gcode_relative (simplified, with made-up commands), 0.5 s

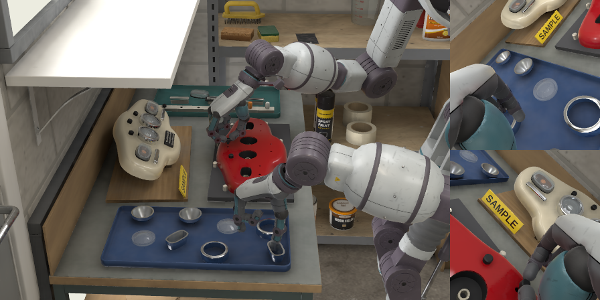R 551 -42 65, 1 0 -100, 91 42 1, 0, tips 24 43 134, 27 72 135, 9 55 83. L 457 386 68, 0 0 -100, -90 43 0, 41, tips 22 -16 153, 21 -100 155, 8 -54 93. Base. Camera 451 1592 925, 6 -88 -48, -100 -6 -1

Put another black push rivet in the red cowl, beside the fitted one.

T1 G91 G1 X-0.6 Y0.0 Z-8.0 A0.0 B-0.2 C0.2 S0.0
T2 G91 G1 X0.0 Y0.0 Z0.0 A0.0 B0.0 C0.0 S41.5
